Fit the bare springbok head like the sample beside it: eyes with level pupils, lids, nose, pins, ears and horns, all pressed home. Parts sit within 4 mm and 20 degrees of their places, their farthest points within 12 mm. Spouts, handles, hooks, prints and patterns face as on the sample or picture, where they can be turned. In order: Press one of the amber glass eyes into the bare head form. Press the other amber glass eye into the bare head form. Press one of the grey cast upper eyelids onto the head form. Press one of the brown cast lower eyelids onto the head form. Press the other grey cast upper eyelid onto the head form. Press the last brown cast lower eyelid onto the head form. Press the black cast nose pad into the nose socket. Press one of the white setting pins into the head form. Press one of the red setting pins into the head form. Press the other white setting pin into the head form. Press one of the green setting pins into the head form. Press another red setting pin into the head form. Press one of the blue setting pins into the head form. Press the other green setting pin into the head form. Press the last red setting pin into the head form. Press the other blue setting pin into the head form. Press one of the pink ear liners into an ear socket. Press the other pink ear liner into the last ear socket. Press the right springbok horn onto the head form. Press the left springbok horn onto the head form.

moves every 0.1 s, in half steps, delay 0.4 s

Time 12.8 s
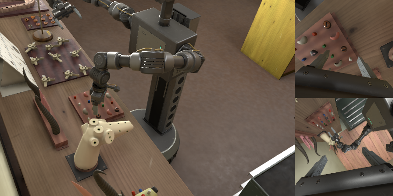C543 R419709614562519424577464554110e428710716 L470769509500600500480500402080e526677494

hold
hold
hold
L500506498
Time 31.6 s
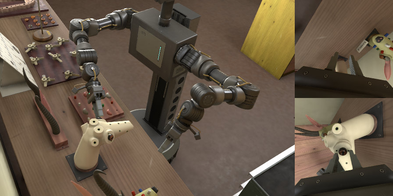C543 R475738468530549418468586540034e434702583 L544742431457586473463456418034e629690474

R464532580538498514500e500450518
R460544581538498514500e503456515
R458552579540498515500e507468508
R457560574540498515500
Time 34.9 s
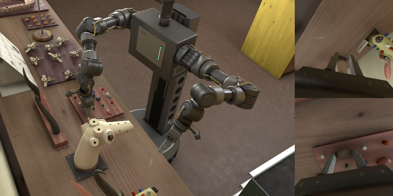C543 R452783516500600500446500584052e447694574 L544742431457586473463455418034e629690474

R500500500500500500460
R500498502500500500490
R500490502500500500490
R500478500500500500490
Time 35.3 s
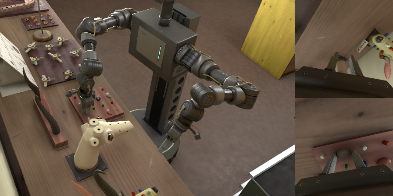C543 R452783516500600500446500584046e447694574 L544741431457586473463455418034e629690474

R500462500498498500500
R500450498494496499500
R503442497486488499500
R504436493478478499500e466446544
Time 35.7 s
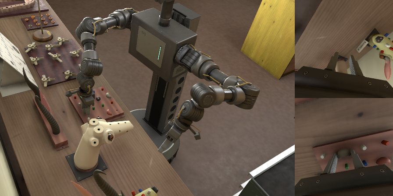C543 R452782516500600500446500584041e447694575 L544742431457586473463455418034e629690474

R509432488473472500500e463450549
R512428482471472500500e469452546
R516424475471472500500e477458540
R517422469471472502500
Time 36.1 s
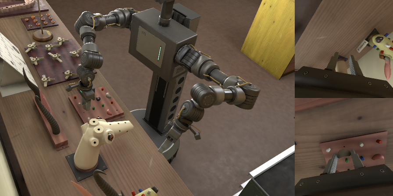C543 R452772515500600494442505581041e445688578 L544742431457586473463456418034e629690474

R522424464471472504500
R523428462470474506500
R526430459470474508500
R526436457469474510500
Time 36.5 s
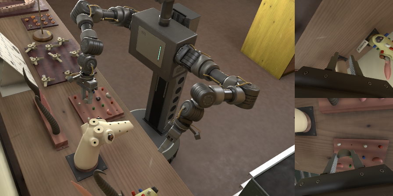C543 R454758511503597475427519566041e439678587 L544741431457586473463455418034e629690474

R527444453471476510500
R527450451471476510500
R528458449471476512500
R528466449468478513500
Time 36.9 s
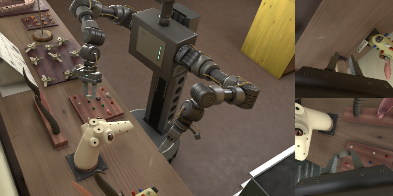C543 R459745504505591459417527549041e437672592 L544741431457586473463455418034e629690474

R526474446468478513500
R527480444468478515500
R524488446470480516500
R522496446469482518500e506520483
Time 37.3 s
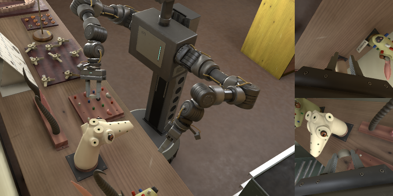C543 R465734494507580441407527527041e438670592 L544742431457586473463455418034e629690474

R520502445469482518500
R520508447467484517500
R515510450469486518500
R512514456471488518500
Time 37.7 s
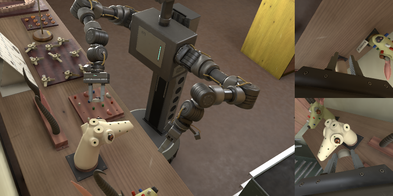C543 R470731483508567426402521508041e438672590 L544742431457586473463455418034e629690474

R508512465478490516500
R506510475483492513500
R503506486489494506500
R501502494493498503500
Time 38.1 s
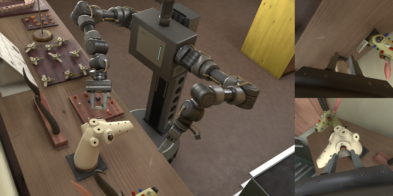C543 R473732473509553416401510495041e439679586 L544741431457586473463455418034e629690474

hold
R500500500
hold
hold
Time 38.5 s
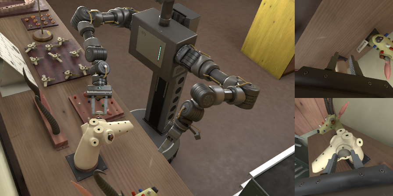C543 R474734468510544411401500489041e439684583 L544742431457586473463455418034e629690474

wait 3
R502502492499502496500
R503506484500502492500
R502508482500502492500
R501506486
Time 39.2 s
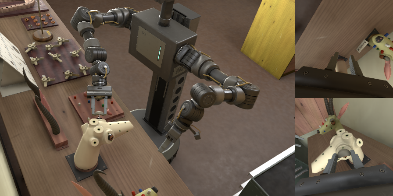C543 R474735467510543410401500489041e439685583 L544742431457586473463455418034e629690474

R501506486
R503506486
R501506488
R500506490
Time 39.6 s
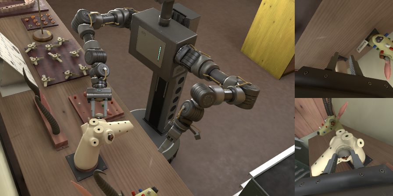C543 R475736464511542410401504490041e440687582 L544742431457586473463456418034e629690474

hold
hold
hold
R499504494502500500510
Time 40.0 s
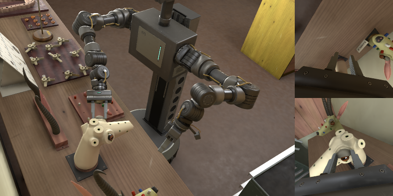C543 R475737462511542410401504490041e442689580 L544741432457586473463455418034e629690474

R499504494502500500508
hold
R500500498
hold
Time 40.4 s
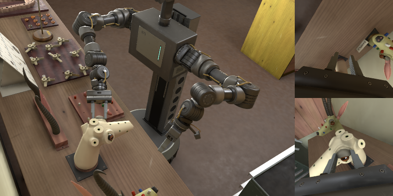C543 R475737462511542410401504490042e442689580 L544741432457586472463455418034e629690474

hold
hold
hold
R498496508
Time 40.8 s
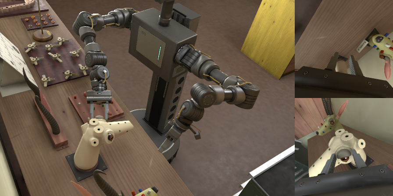C543 R475737462511543410401504490049e442689579 L544741432457586473463455418034e629690474

R498490518
R497482524499498504500
R498478520498496508460
R498478510498496508460
R498482500501498504460
R499490494502500500460
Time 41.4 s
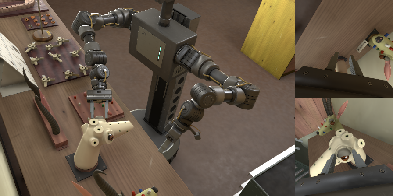C543 R475737463511543410401504490050e441688580 L544742431457586473463456418034e629690474

R501498496500500500472
R501502496
R499502494
R501506488
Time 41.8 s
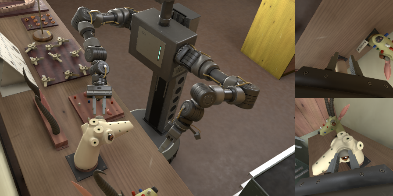C543 R474732465511543410401500488021e440685582 L544741431457586473463455418034e629690474

R500510484
R501514478
R502516474
R502518474
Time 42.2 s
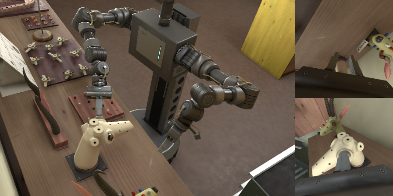C543 R474732464511542410401500488000e441685582 L544741432457586473463455418034e629690474

hold
R504516472 L502508490
hold
R504516472
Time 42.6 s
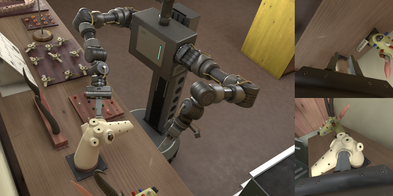C543 R474732464511542410401500488000e442686581 L543740433457586472463455419034e629690474

hold
hold
R502512482500502500500 L496508489
R501506494
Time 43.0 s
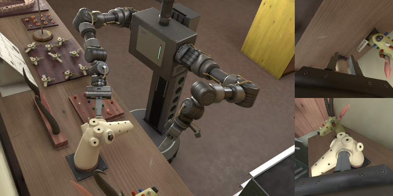C543 R474732464511542410401500488000e442686581 L544740433457586472463455419034e629691474

R499498512504502499500
R497488532508504493500 L501504496
R492480554517510487500
R484476570524516483540 L499496506
R478482579531520482540e489444539
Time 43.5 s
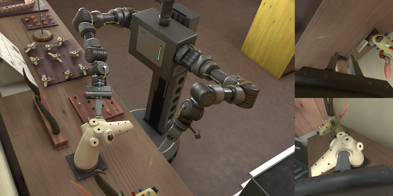C543 R474733464510543410401500489000e441686581 L544741432457586472463455418034e629690474

R475490585531520482540e489444543
R474500589531520482539
R473506594530522484500
R470514600530522484500 L502498500
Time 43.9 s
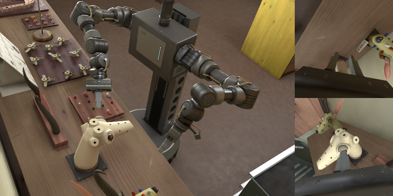C543 R472729475508553416401510497004e439679586 L544741432457586472463455418034e629690474

R469522604530524484500
R467534605532526487500
R465544603531526488500e481484541
R463554602531526488500e480492536
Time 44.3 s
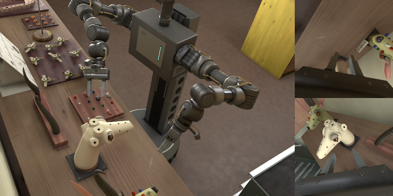C543 R467729492503568427403520514051e435670595 L543742431457586473463456418034e629690474

R463560600529528488500e479500532
R466568599529528490500
R467576595528530492500
R469582585528530494500
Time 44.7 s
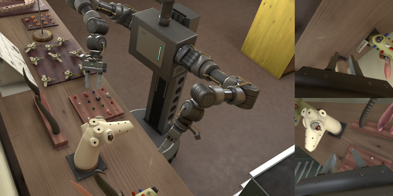C543 R460736512499581442409524535051e431666604 L544742431457586473463456418034e629690474

R470586579528530494500
R474588570528530496500
R478586561527530498500
R486578546525528499500e505530466
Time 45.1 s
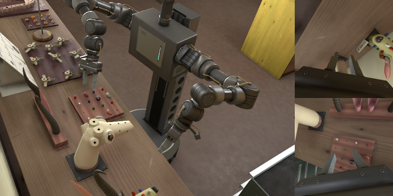C543 R454748529496590456418522553051e426668609 L544741431457586473463455418034e629690474

R488568534525528499500
R494552519520524500500
R497538512514518501500
R499520504508510502500
